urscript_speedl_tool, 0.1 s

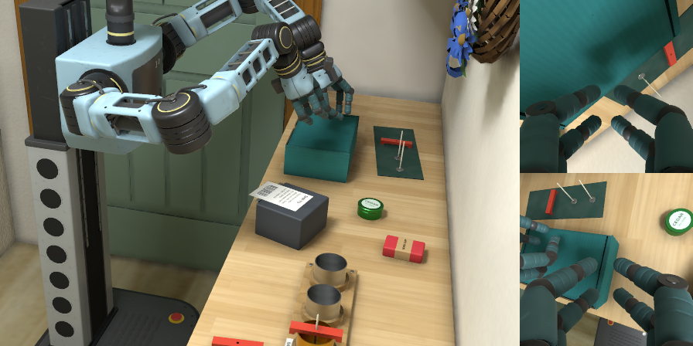R 156 593 1433, 50 83 25, 1 29 -96, 15, tips 19 -17 131, 19 15 131, -19 15 130, -19 -16 131. L 228 647 1573, 47 88 -5, 72 -35 60, 12, tips 19 15 130, 19 -14 130, -19 -13 130, -19 13 130. Base. Camera 785, 2 47 88, 100 -5 0

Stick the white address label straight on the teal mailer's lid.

speedl(in_tool([0.138, 0.081, -0.088, 0.67, -0.74, 0.75]), a=5) # right
rq_move(215) # right
set_thumb([0.000, 0.000, 0.000]) # right
set_index([0.000, 0.000, 0.000]) # right
set_middle([0.000, 0.000, 0.000]) # right
set_ring([0.000, 0.000, 0.000]) # right
speedl(in_tool([-0.071, -0.153, -0.044, -0.30, -0.46, 0.99]), a=5) # left
rq_move(215) # left
set_thumb([0.000, 0.000, 0.000]) # left
set_index([0.000, 0.000, 0.000]) # left
set_middle([0.000, 0.000, 0.000]) # left
set_ring([0.000, 0.000, 0.000]) # left
set_base([0.000, 0.000, 0.00])
